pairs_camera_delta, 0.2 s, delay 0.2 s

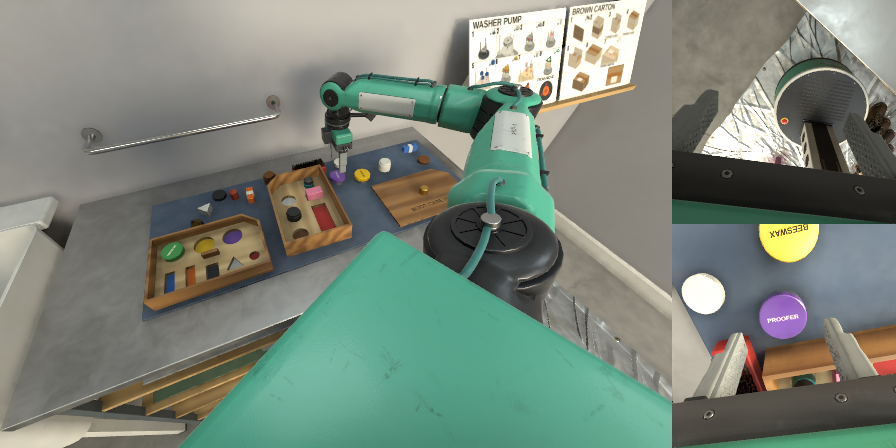R 7 -196 786, 2 64 77, 31 73 -61, 68. L -513 189 137, 1 64 77, 64 -59 49, 110. Base. Head -50 50. Camera 566, -1 -64 -77

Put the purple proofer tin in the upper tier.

R: position x=-1 y=+4 z=+5 rotation rx=+0.0 ry=+2.9 rz=+3.7 | L: position x=+0 y=+0 z=+0 | base forward=+0 left=+0 turn_left=+0.0
